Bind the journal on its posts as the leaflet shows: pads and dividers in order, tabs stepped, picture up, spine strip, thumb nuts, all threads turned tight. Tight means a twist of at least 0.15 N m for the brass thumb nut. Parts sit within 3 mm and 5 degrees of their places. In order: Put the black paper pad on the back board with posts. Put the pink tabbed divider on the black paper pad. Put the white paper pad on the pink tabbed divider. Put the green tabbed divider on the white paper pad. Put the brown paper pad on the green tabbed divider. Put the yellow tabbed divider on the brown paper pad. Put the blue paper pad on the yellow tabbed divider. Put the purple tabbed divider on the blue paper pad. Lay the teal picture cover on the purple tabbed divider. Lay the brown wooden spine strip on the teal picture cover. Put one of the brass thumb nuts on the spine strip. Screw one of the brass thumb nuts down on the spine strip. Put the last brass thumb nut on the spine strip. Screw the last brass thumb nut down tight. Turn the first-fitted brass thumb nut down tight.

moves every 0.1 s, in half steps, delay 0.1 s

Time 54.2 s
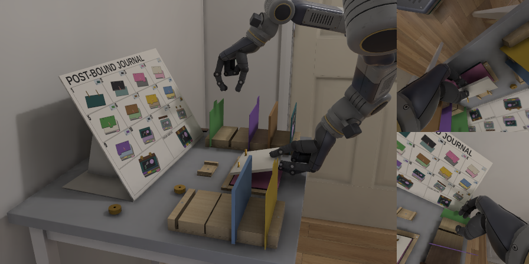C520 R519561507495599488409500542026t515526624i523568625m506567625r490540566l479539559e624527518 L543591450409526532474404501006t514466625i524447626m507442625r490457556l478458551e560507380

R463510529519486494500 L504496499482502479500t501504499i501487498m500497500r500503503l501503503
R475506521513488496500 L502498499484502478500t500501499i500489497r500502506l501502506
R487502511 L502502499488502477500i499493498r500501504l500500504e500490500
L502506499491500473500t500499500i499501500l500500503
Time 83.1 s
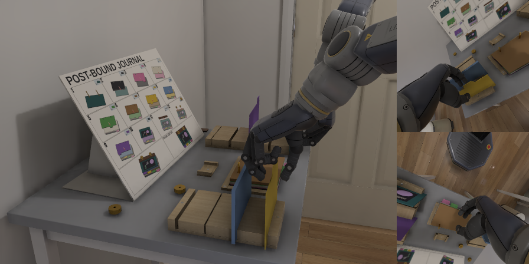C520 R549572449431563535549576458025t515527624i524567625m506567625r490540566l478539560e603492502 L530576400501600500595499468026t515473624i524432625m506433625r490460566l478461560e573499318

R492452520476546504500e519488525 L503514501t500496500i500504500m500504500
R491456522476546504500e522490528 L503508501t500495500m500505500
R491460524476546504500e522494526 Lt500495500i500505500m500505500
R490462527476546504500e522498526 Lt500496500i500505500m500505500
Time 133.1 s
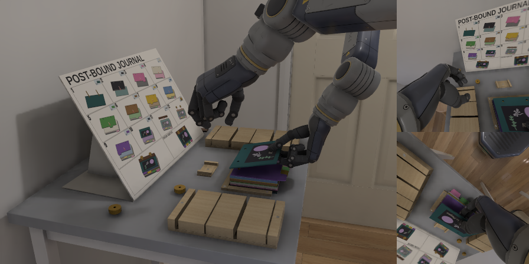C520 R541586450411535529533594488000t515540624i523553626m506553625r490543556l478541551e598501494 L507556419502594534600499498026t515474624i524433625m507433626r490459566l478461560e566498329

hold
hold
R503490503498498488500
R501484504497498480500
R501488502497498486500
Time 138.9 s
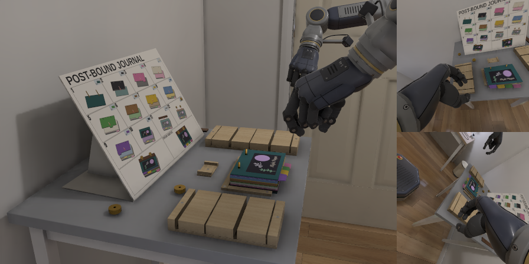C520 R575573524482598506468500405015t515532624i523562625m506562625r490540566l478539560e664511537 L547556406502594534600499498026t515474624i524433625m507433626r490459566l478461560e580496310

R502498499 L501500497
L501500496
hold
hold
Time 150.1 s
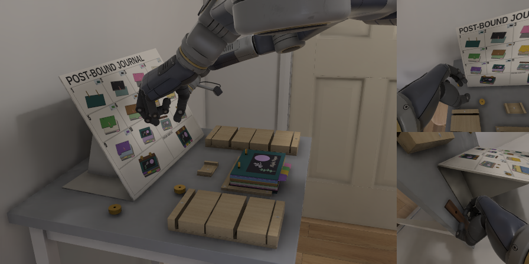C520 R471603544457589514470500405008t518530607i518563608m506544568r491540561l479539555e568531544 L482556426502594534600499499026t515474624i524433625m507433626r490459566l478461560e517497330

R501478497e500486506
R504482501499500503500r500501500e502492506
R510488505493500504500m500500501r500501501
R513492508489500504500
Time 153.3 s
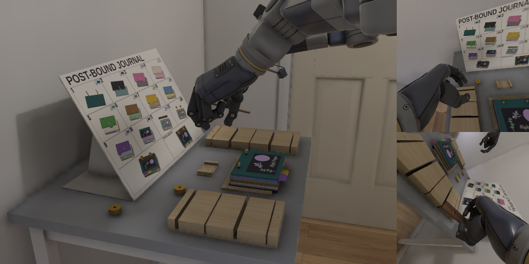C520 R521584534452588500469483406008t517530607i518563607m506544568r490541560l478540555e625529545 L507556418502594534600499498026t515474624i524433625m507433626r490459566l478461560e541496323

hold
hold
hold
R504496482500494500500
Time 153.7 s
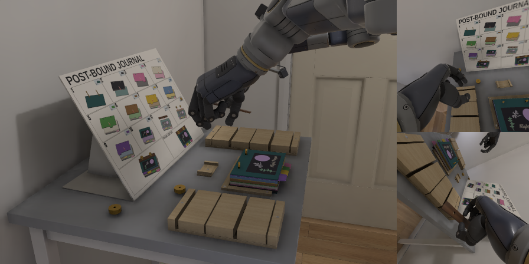C520 R521585534452588500469483406008t517530607i518563607m506544568r490541560l478540555e624529545 L507556419502594534600499499026t515474624i524433625m507433626r490459566l478461560e541496323

R508494461502488499500
R510494442501478497500
R512494429501470496500e476490504
R511492418503462495500e461484504
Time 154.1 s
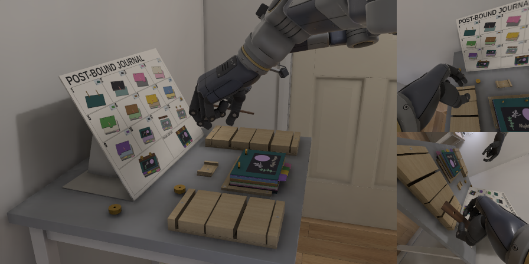C520 R523584524453588494481484403008t517530607i518563607m506544568r490541560l478540555e623529545 L507556418502594534600499499026t515474624i524433625m507433626r490459566l478461560e541496323

R510492417504454494500e449484500
R511492418504452494500e442486496
R510492423503452495500e439486493
R511492427503452495500e434486490
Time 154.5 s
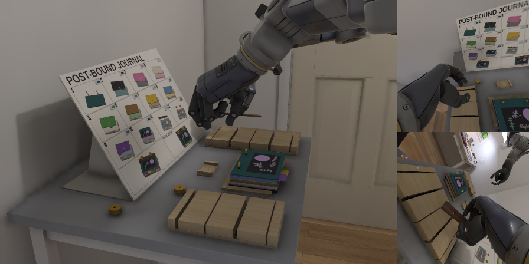C520 R525582506461590482514487402008t517530607i518563607m506544568r490541560l478540555e614526545 L507556418502594534600499499026t515474624i524433625m507433626r490459566l478461560e541496323

R510492429505452496500e430486485
R508492430505452496500e428486480
R508492430505452496500e426484474
R510494427505452496500e427482470
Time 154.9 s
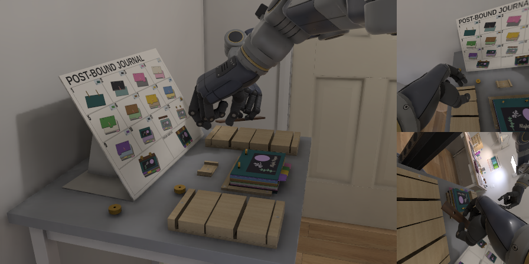C520 R527581490473592473549489414008t517530607i518563607m506544568r490541560l478540555e599523542 L507556418502594534600499499026t515474624i524433625m507433626r490459566l478461560e541496323

R509494425506454498500
R510492423506454498500
R510492421506452498500
R511496414506452500500e425486440
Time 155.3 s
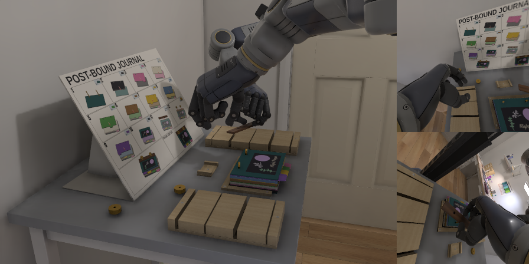C520 R529580473485594469577491436008t517530607i518563607m506544568r490541560l478540555e584520535 L507556418502594534600499499026t515474624i524433625m507433626r490459566l478461560e541496323

R513504411506454500500e429488433
R510518429504464501500e446500438
R507532451503476501500
R506534475501486502500
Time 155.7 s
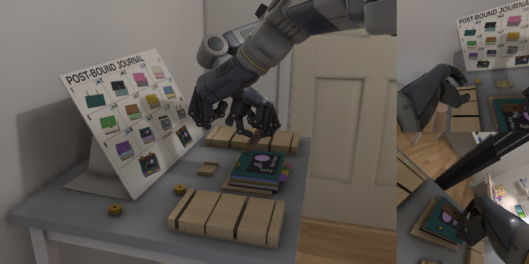C520 R531582456495595470592494463008t517530607i518563607m506544568r490541560l478540555e569518521 L507556418502594534600499499026t515474624i524433625m507433626r490459566l478461560e541496323

R504530492501492502500
R504518499
R503504501
hold
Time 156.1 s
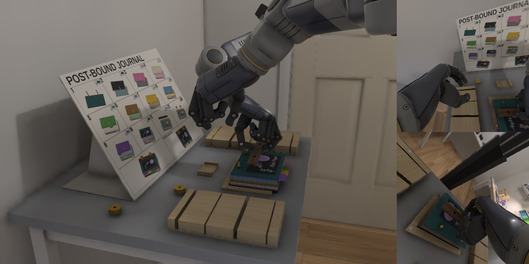C520 R532588453496595470594494468008t517530607i518563607m506544568r490541560l478540555e567521516 L507556418502594534600499499026t515474624i524433625m507433626r490459566l478461560e541496323

hold
R495500504503502501500
R485502507506502500500
R482504508506502500500
R480504509507502502500
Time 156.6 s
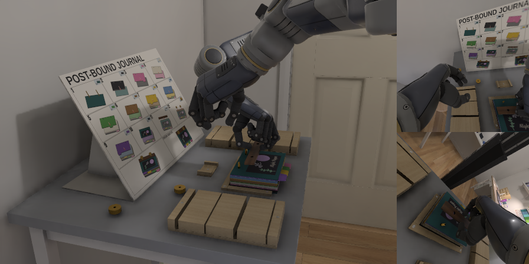C520 R530588454495596473594495467008t517530607i518563607m506544568r490541560l478540555e566521515 L507556418502594534600499499026t515474624i524433625m507433626r490459566l478461560e541496323

R480504511
R484504508504500501500e487492481
R487504506e488492483
R491502505
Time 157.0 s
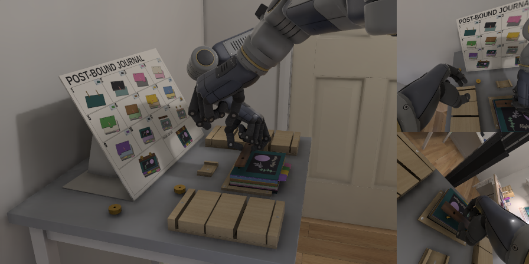C520 R525590456495597476594497466008t517530607i518563607m506544568r490541560l478540555e564520512 L507556418502594534600499499026t515474624i524433625m507433626r490459566l478461560e541496323

R497504503
R501506502
R504508501
R504508499
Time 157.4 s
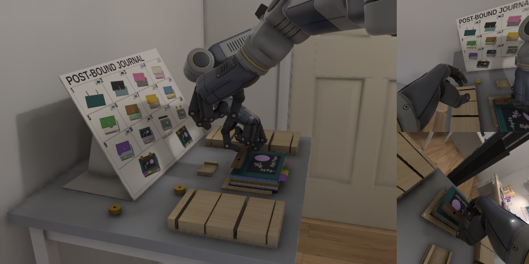C520 R524591457495597477594497466008t517530607i518563607m506544568r490541560l478540555e563520510 L507556418502594534600499499026t515474624i524433625m507433626r490459566l478461560e541496323

R502508499
R502506499
R503506501
R503506503
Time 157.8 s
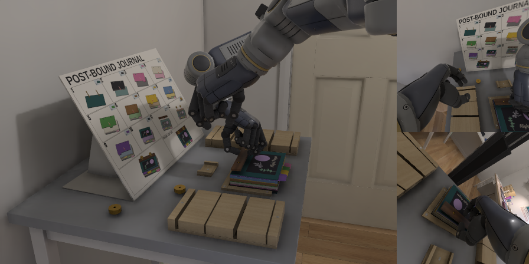C520 R524593457495597477594497466008t517530607i518563607m506544568r490541560l478540555e563521510 L507556418502594534600499499026t515474624i524433625m507433626r490459566l478461560e541496323

R503504503
R503502501
hold
hold
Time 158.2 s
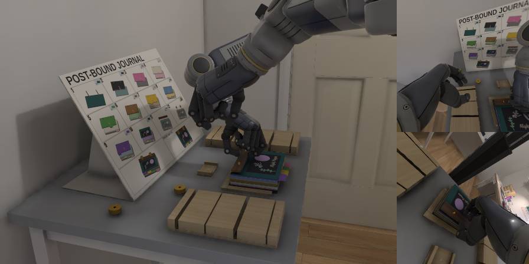C520 R524594457495597477594497466008t517530607i518563607m506544568r490541560l478540555e563521509 L507556418502594534600499499026t515474624i524433625m507433626r490459566l478461560e541496323

hold
hold
Rt500503498i500497500
R503500501
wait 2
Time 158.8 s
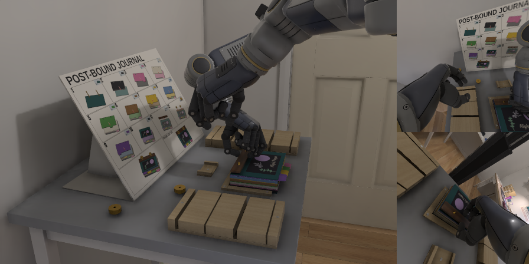C520 R524594457495597477594497466008t517530606i518563608m506544568r490541560l478540555e563521509 L507556418502594534600499499026t515474624i524433625m507433626r490459566l478461560e541496323

hold
R504500501500498500500
R504502501501496502500t501501499
Rt500501500i500499500
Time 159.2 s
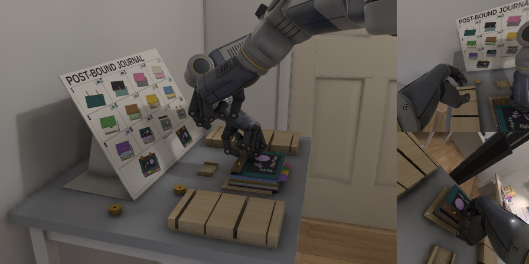C520 R524594457495597477594497466008t517531606i518563609m506544568r490541560l478540555e563521509 L507556418502594534600499499026t515474624i524433625m507433626r490459566l478461560e541496323

Rt500499500i500501500
Rt500498500i500503500
Rt500496500i500505500
Rt499492501i499508499m500500503r500500502l500500502
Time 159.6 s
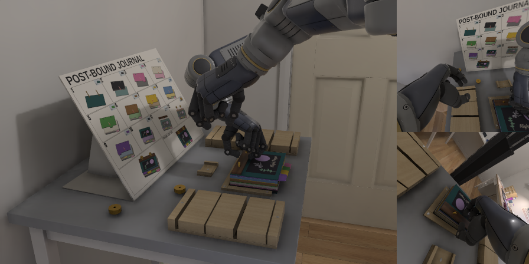C520 R524594457494597477595498467009t517530606i518564609m506544568r490541560l478540555e563521509 L507556418502594534600499499026t515474624i524433625m507433626r490459566l478461560e541496323

Rm500500505r500498503
Rt500496500m500500505r500498503
Rr500499503l500500502
hold
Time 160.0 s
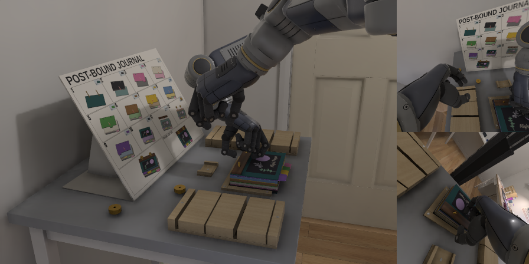C520 R524594457494597477595498467021t516522607i517572608m506543572r490540563l478540557e563521509 L507556418502594534600499499026t515474624i524433625m507433626r490459566l478461560e541496323

R503498501m500500501
R503490501r500501501l501499501
R503480501
R503470501r500500501
R502462499
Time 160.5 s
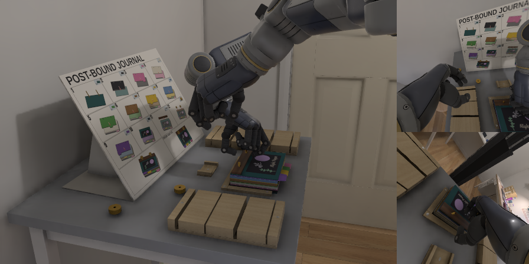C520 R524592457494597477594498467021t517522607i517572608m506543574r490540566l479539559e563521510 L507556418502594534600499499026t515474624i524433625m507433626r490459566l478461560e541496323

R502458499e496476506
R504462501e493476504
R503476501
hold
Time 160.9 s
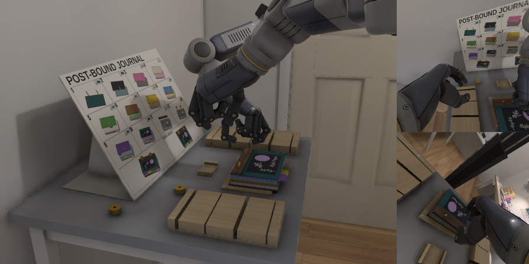C520 R524584457494597477595498467021t517522607i517572608m506543574r490540566l479539559e563516512 L507556418502594534600499499026t515474624i524433625m507433626r490459566l478461560e541496323

hold
hold
Rt500500501i500501502m500500501
Rt501495508i500508510m499501511
Rt501484516i501520517m498513534
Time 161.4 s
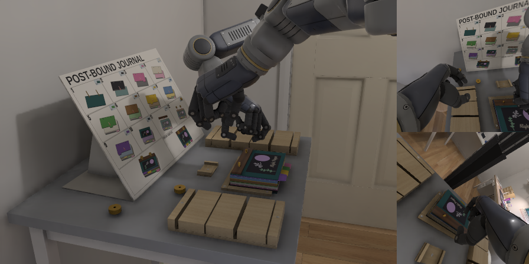C520 R524583457494597477595498467022t517521608i516573610m506543575r490540566l479539559e563516512 L507556418502594534600499499026t515474624i524433625m507433626r490459566l478461560e541496323

Rt501473515i505527513m499544547
R503498501t498473507i506519505m501557535
Rt498484500i506507500m502544514
Rt498493499i503504499m502523501
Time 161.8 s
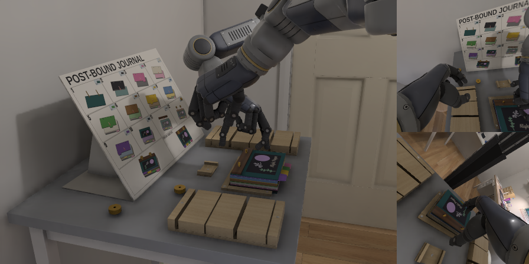C520 R524583457494597477595498467091t517492624i522602625m505592626r490540566l479539559e563516512 L507556418502594534600499499026t515474624i524433625m507433626r490459566l478461560e541496323

hold
Rm500504499
hold
Re501510497
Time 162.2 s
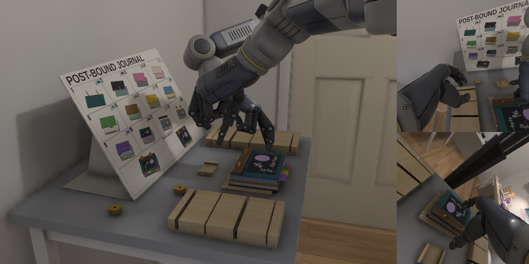C520 R524583457494597477595498467096t515488623i524606624m507606625r490540566l479539559e563516512 L507556418502594534600499499026t515474624i524433625m507433626r490459566l478461560e541496323

Re503524495
Re506534494
Re506534492
R504498501t500506501i500498501m500497500e506532492 Lt500502500i500498500m500497499
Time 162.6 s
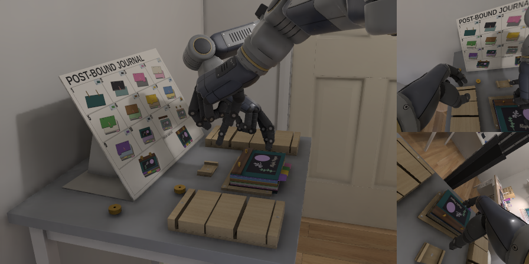C520 R524583457494597477595498467096t515488623i524606624m506607625r490540566l479539559e564520512 L507556418502594534600499499026t515474624i524433625m507433626r490459566l478461560e541496323

R504482505502504499500t500515501i500489501m500488500e507514502 L487508498498500501500t500509500i500491500m500491499
R506462511502510499500t500515501i500489501m500487500e508496516 L465520497496500501500m500492500
R506456519504528499500t500513500i500489500m500487500 L444534496492498501500
R508464525508550497500t500513500i500489500m500488500 L427546495485498501500
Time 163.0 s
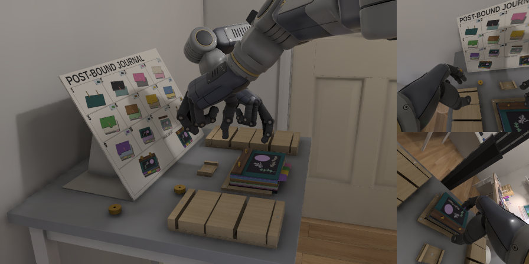C520 R525578458493597479592498461076t515503624i523594626m506594625r490540566l479539559e566523513 L501559417501595532600499499042t515481624i524425625m507425625r490459566l478461560e541497323

R509472527509564495500t500514500i500489500m500488500 L416552494481498500500e461506542
R509476527510568492500t500514500i500489500m500488500 L413552493479498501500e459504549
R508480525508568491500t500511500i500489500m500488500 L413552493480496503500e459510556
R509484522505568490500t500509500i500488500m500488500 L411552492480496503500e461514559
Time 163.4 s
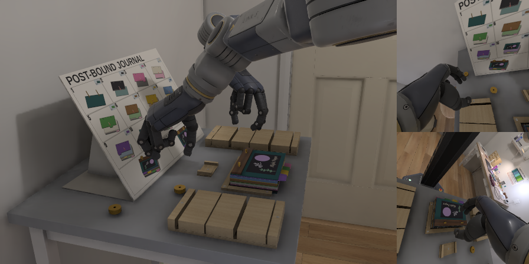C520 R526572465490599490564499423045t515520624i523580626m506579625r490540566l479539559e575524525 L482571415501598518600498501043t515482624i524424625m507424625r490459566l478461560e533499332

R508484523505568490500t500502500i500489500m500495500e549518534 L411554494480498503500e463520565
R507486521505568490500t500502500i500494500m500495500e550516530 L414556495480498503500e466528568
R507488521503570489500t500502499i500498499m500498499r500500499e547510529 L431552502484498501500e473530564
R505488522502570487500t499500500i500499500m500499500r500501500e547506529 L454546509490498501500e480530555
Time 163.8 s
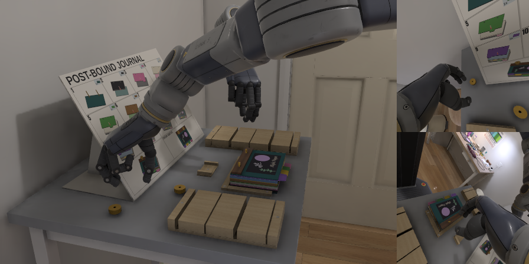C520 R527569470495600498516499401029t515525624i523568626m506569625r490540566l479539559e586527533 L463584414501600503600499503044t515482624i524424625m507424625r490459566l478461560e525503345

R508488523500568487500t500501500i500498500m500499500e546504525 L477538514
R507486521499568490500t500505499i500496499m500498500r500500498l500500498e547502522 L492528515
R507486521497568491500t500501500i500499500m500500501r500499500l500500501e547502520 L501514510
R505488522494568489500i500501500m500500501l500500501e544500519 L504504505498500501500
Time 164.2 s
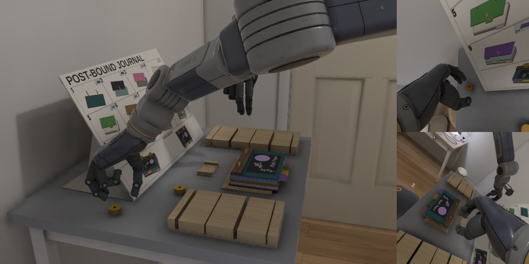C520 R528566475503600498464500407023t515528624i523565625m506567625r490540565l479539558e597528539 L458592416501600500600499503044t515482624i524424625m507424625r490459566l478461560e522508354

R506488523494568489500r500500501
R506488523494568489500i500501500
R508488523491568492500
R508488523490570495500
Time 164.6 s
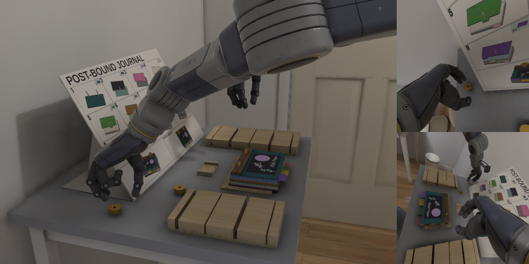C520 R529564480508599490422500438026t515527624i523567625m506568626r490540566l479539560e607528543 L458592417500600499600500503044t515482624i524424625m507424625r490459566l478461560e522509355

R508488523490570495500e535504505
R508488525490568495500
R509486527488568496500
R511486526489568497500
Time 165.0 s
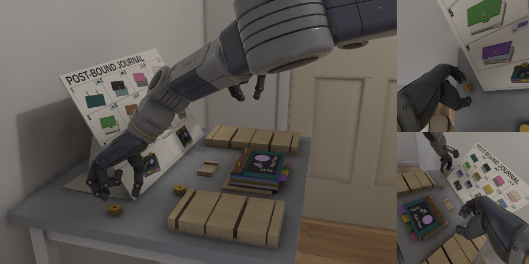C520 R530561485503598479401500486026t515527624i523567625m506568626r490540566l479539560e616530544 L458592417500600499600500503044t515482624i524424625m507424625r490459566l478461560e522509355

R511486526489568499500
R509484528488568502500e509520491
R509486527491560503500e504516492
R509488522494546502500
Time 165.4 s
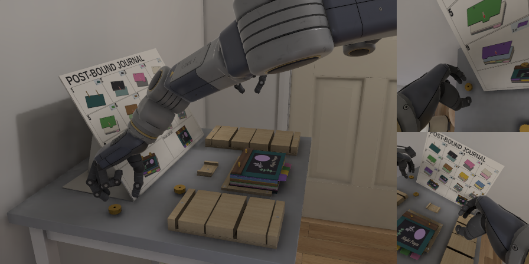C520 R532558491490595471407501536026t515527624i523567625m506568626r490540566l479539560e621535542 L458592417500600499600500503044t515482624i524424625m507424625r490459566l478461560e522509355

R508490518496534501500
R507490515496524501500
R504494507498514501500
hold
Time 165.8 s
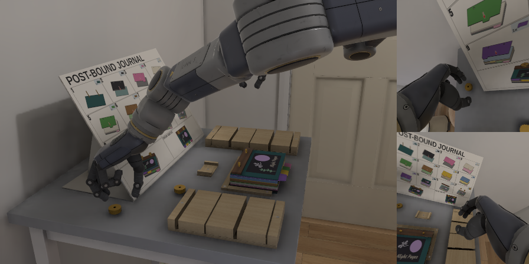C520 R533556495481594472418501557026t515527624i523567625m506568626r490540566l479539560e621538541 L458592417500600499600500503044t515482624i524424625m507424625r490459566l478461560e522509355

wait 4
R501500497
hold
hold
L489498497
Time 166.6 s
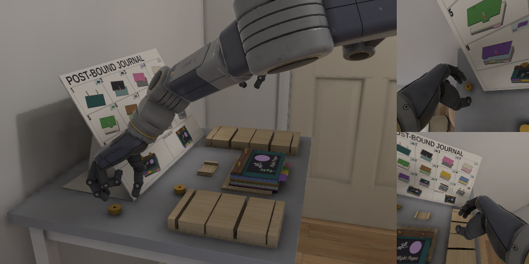C520 R532556495481594472419501558026t515527624i523567625m506568626r490540566l479539560e621538540 L458592417500600499600500503044t515482624i524424625m507424625r490459566l478461560e522509355

L478498497503500501500
L484498497
hold
hold
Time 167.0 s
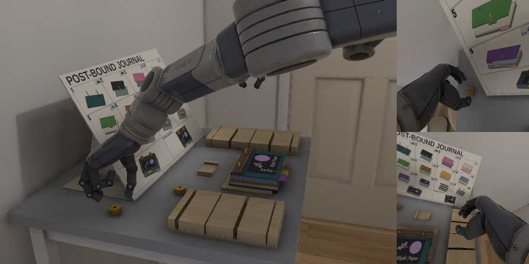C520 R532556495481594472419501558026t515527624i523567625m506568626r490540566l479539560e621538540 L454592416500600501600500503044t515482624i524424625m507424625r490459566l478461560e522510356

hold
L503508501
L503518501
L503524501
L504524501
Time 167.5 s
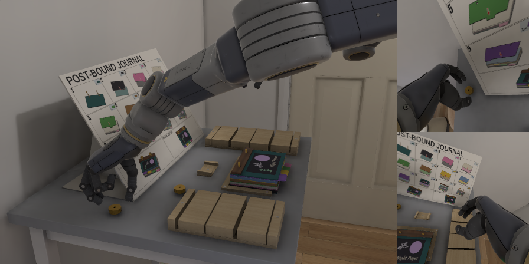C520 R532556495481594472419501558026t515527624i523567625m506568626r490540566l479539560e621538540 L454595417500600500600500503044t515482624i524424625m507424625r490459566l478461560e522512357

L504520501
L501514497498500501500
L501510497
L502506499t500495500i500504500m500504500
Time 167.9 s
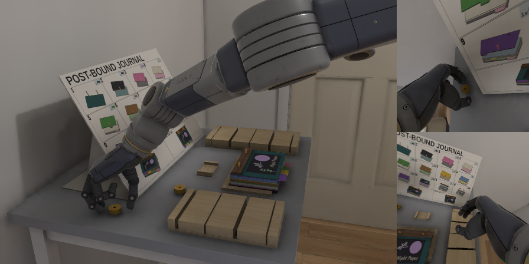C520 R532556495481594472419501558026t515527624i523567625m506568626r490540566l479539560e621538540 L455599417500600500600500503044t515482624i524424625m507424625r490459566l478461560e522514358

Li500505500m500505500
L502500499t500495500m500505500
Lt500496500i500504500m500505500
Lt500496500i500504500m500505500
